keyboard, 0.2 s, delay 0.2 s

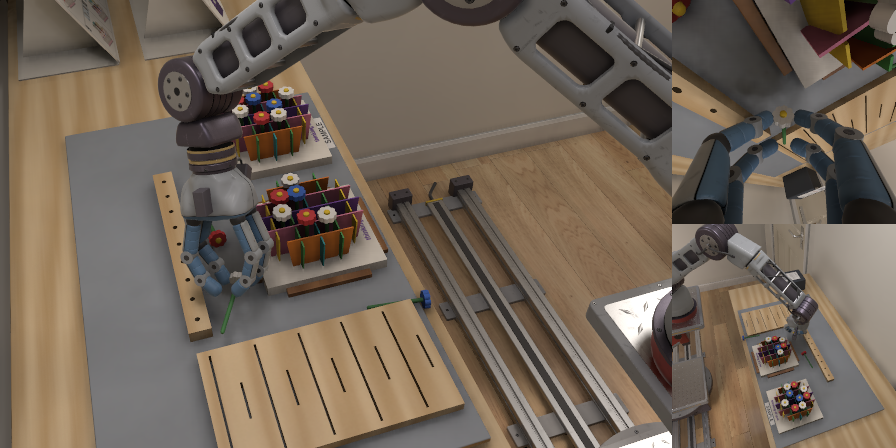R -133 712 628, 11 89 -45, 96 -22 -20, 21, tips 18 -18 147, 18 19 147, -18 15 146, -18 -15 146. Base. Camera 777, 0 70 72, 100 0 0

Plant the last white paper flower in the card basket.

> d12 r17 w15 k2 q11 j11 x15
